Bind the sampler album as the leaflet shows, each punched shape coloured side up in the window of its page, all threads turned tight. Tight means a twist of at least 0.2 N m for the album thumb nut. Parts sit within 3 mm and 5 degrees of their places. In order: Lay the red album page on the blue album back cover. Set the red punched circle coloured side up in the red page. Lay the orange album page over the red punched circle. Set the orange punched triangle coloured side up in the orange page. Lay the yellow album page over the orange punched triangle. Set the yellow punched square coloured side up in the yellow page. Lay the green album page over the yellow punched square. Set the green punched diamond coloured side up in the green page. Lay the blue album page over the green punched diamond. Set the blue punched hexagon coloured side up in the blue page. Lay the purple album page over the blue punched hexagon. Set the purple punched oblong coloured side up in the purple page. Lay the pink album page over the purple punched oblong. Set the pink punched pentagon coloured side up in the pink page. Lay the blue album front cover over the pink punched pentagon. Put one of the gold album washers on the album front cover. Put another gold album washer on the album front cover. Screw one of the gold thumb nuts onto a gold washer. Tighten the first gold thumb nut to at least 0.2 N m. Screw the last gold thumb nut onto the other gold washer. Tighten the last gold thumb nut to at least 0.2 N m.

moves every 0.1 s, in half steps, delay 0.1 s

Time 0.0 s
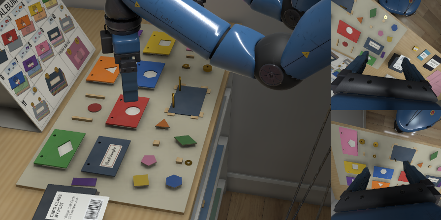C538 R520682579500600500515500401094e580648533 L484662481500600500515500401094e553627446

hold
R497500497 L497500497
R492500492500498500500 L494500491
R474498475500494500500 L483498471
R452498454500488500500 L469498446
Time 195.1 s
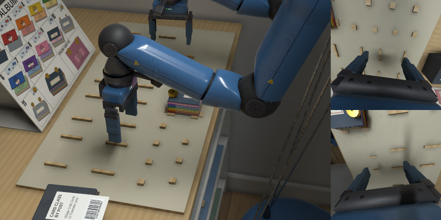C538 R505709606500600499401500514094e580672587 L477707502500600500470500405094e552672484

R500498570
R500498535
R499498513
hold
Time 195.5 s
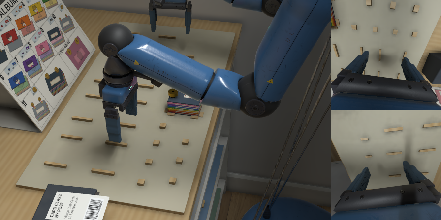C538 R505709619500600499401500514094e577671592 L477707502500600500470500405094e552672484

hold
hold
hold
R500500500
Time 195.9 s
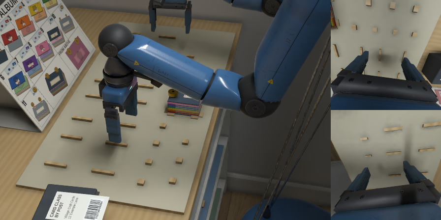C538 R505709619500600500401500514094e577671592 L477707502500600500470500405094e552672484

hold
hold
hold
hold
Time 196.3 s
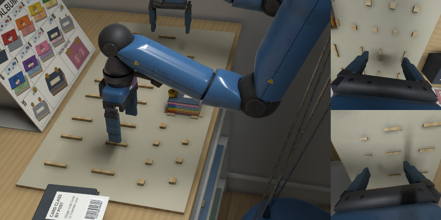C538 R505709619500600500401500514094e577671592 L477707502500600500470500405094e552672484

hold
hold
hold
hold
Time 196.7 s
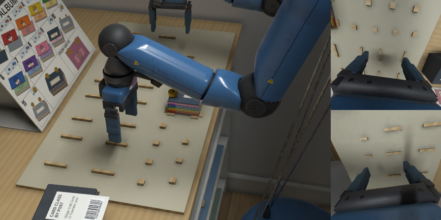C538 R505709619500600500401500514094e577671592 L477707502500600500470500405094e552672484

done
